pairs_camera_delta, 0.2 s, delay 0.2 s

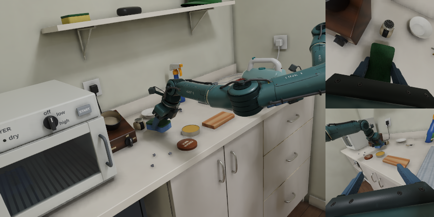R 406 -33 984, -92 34 20, 7 -36 93, 94. L -15 64 1059, -31 69 65, 64 -35 68, 56. Camera 480, -14 -93 -35

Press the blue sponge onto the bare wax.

R: position x=+0 y=+0 z=+0 rotation rx=+0.0 ry=+0.0 rz=+0.1 | L: position x=+68 y=-17 z=-17 rotation rx=-3.8 ry=-23.0 rz=-8.8 grip=-1
